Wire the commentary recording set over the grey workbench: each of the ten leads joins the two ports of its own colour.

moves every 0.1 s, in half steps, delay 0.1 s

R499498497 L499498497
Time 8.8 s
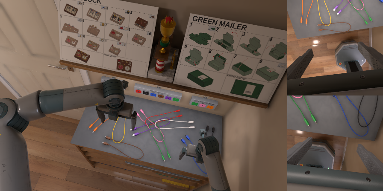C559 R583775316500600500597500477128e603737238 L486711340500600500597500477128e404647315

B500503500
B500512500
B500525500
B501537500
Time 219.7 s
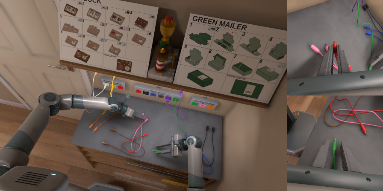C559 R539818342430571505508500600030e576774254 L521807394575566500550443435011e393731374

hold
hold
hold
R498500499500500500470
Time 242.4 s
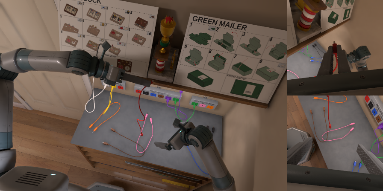C559 R542739339464586535570500571128e602733259 L517662363589546502536434434011e375653370

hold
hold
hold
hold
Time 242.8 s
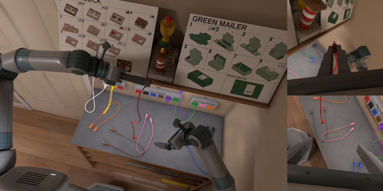C559 R542739339464586535570500571128e602733259 L517662363589546502536434434011e375653370

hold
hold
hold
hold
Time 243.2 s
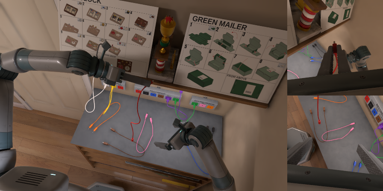C559 R542739339464586535570500571128e602733259 L517662363589546502536434434011e375653370

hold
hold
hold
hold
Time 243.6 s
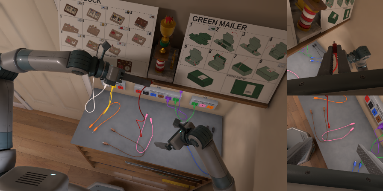C559 R542739339464586535570500571128e602733259 L517662363589546502536434434011e375653370

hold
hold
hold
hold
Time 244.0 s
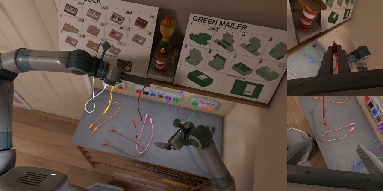C559 R542739339464586535570500571128e602733259 L517662363589546502536434434011e375653370

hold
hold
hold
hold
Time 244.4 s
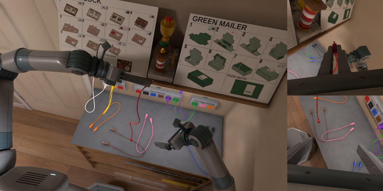C559 R542739339464586535570500571128e602733259 L517662363589546502536434434011e375653370

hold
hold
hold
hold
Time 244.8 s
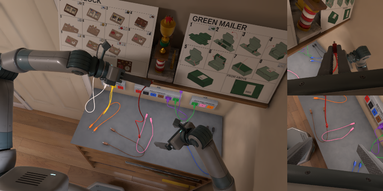C559 R542739339464586535570500571128e602733259 L517662363589546502536434434011e375653370

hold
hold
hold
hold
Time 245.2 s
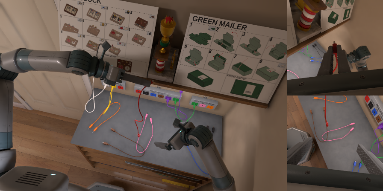C559 R542739339464586535570500571128e602733259 L517662363589546502536434434011e375653370

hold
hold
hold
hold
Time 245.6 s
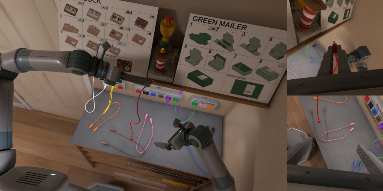C559 R542739339464586535570500571128e602733259 L517662363589546502536434434011e375653370

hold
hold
L489534505506494499500
L483568515509490497500
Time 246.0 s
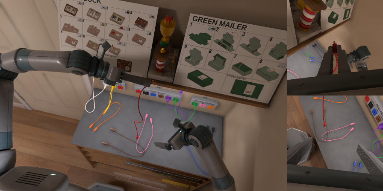C559 R542739339464586535570500571128e602733259 L517663363589546502536434434011e375653370

L476596522514484497500
L472602524514484500500
L467604524517482507500e487526508
L466608523518480512500e495528511
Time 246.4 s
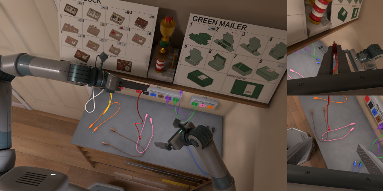C559 R542739339464586535570500571128e602733259 L514679367589544514541439432011e370659372

L458608520519478518500e502522508
L450606517519478522500e507518507
L441602516515478527500e508506503
R497498498 L435600514515478532500e514496500
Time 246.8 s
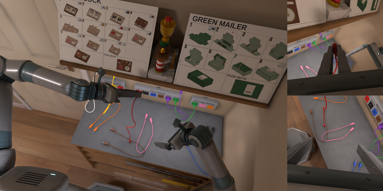C559 R542739339464586535570500571128e602733259 L507698371581551530555452432011e370662373

L431600514513478535500e518488498
L427598516512478539500
L426598520509478540500
L424598524508478542500
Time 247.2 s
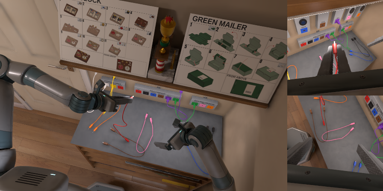C559 R542739339464586535570500571128e602733259 L495716374564563544572470437011e374660373

L428600529507478543500e545492501
L431602531505478542500e555494501
L439602536505478542500
L444604540505478542500
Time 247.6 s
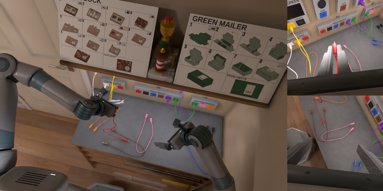C559 R542739339464586535570500571128e602733259 L483734379540574554584493447011e382659373

L453608548505478542500
L460608555507478541500e588540509
L468608563508478539500e592548506
L473606569510478538500e596556504
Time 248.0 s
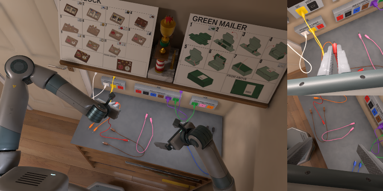C559 R542739339464586535570500571128e602733259 L475753388513579560590516458011e396666375

L480606576513478535500e592572504
L484602581512480532500e589576500
L490596587513484528500
L496586592510486524500
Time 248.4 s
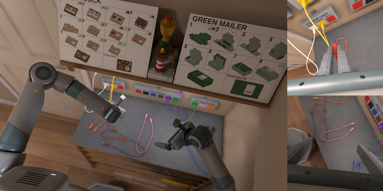C559 R542739339464586535570500571128e602733259 L472772402488575565588538472011e411678375

L501576595509490518500
L505562593507492512500e546568492
L509548588506496506500
L513534578e518560498
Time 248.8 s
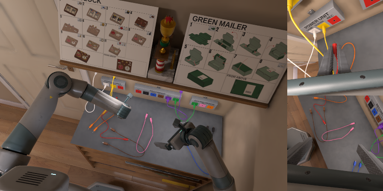C559 R542739339464586535570500571128e602733260 L473786420475570567585550481011e420690374

L511520565e499560502
L509512552
L506504538501502498500
L503500524
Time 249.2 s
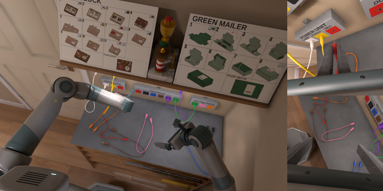C559 R542739339464586535570500571128e602733259 L475790429474569567585550481011e420698374

L502496511
hold
hold
L498498499
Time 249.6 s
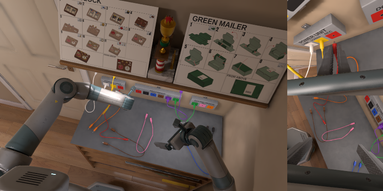C559 R542739339464586535570500571128e602733259 L475790432475569568584550481011e420698374

hold
hold
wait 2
L499498504
L501498513
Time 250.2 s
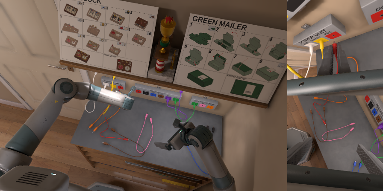C559 R542739339464586535570500571128e602733259 L475790432475569568584550481011e420699374

L502498518
L502498518
L502498518
L502498518
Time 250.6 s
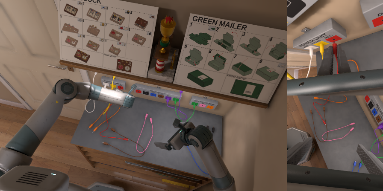C559 R542739339464586535570500571128e602733259 L476790436475569568584550480011e421700374

L502498518502500501500
L502498518
L503498521503502499500
L504498522504504498500
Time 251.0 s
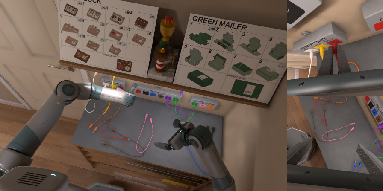C559 R542739338464586535570500571128e602733259 L477790438474569567584551481011e423701373

L505498525
L503498521
L504496522
hold
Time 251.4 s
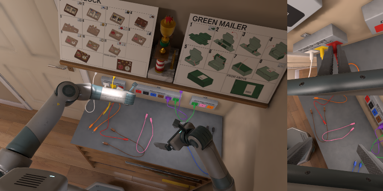C559 R542738338464586535570500571128e602733260 L477790439474569567584551480011e423702373

L504496522507504497500
hold
hold
L501496513504502498500
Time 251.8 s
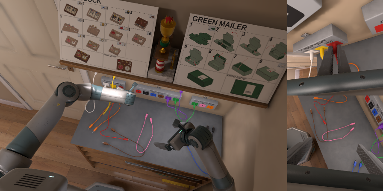C559 R542739338464586535570500571128e602734260 L477790439474569567584551481011e423702373

L499496504
L498496499e499492502
L499496494501502498500
L499496494
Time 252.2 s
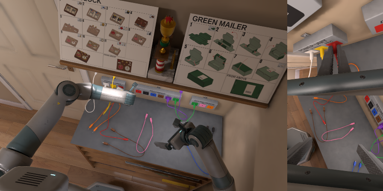C559 R542739339464586535570500571128e602734260 L477790439474569568584551481011e423701373

hold
hold
L499496494501500498519
hold
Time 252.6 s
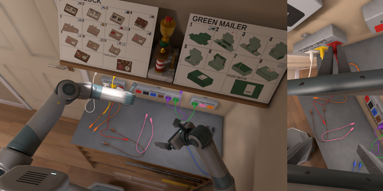C559 R542739339464586535570500571128e602733259 L477790439474569568584550480026e423701373

L498496496
hold
L499490490
L506474470
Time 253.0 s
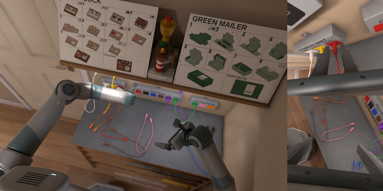C559 R542739339464586535570500571128e602733259 L477789438474569568584550481030e422700373

L510456449498504499500
L512446436497510498500
L509444426494518494500e464436510
L504448418492528490500
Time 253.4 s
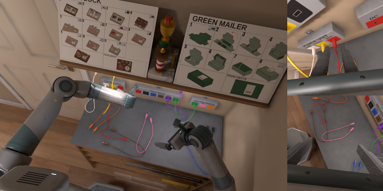C559 R542739339464586535570500571128e602733259 L479782428479570568584549476030e419692374

L501454412489536488500
L500460406487542487500
L501466402487544487500e423452511
L501472397488544485500
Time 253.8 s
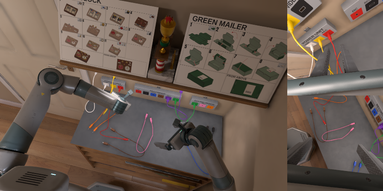C559 R542739339464586535570500571128e602733259 L480774413501575566579540454030e406682377

L504480394488544485500
L502488393487544487500
L503496391487544487500e435500507
L503504391487544487500e441506506
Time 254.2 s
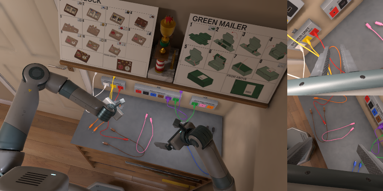C559 R542739339464586535570500571128e602733259 L481772394523578558567530432030e393679378

L506514391487544484500e446518505
L506524394487544484500
L506536398488544485500
L505546402487546487500
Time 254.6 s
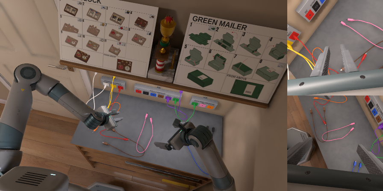C559 R542739339464586535570500571128e602733259 L482775376544579543548520415030e384683379

L506558412487546487500e452566504
L507568425488544485500e456570502
L510578439488544485500
L510588456488544485500
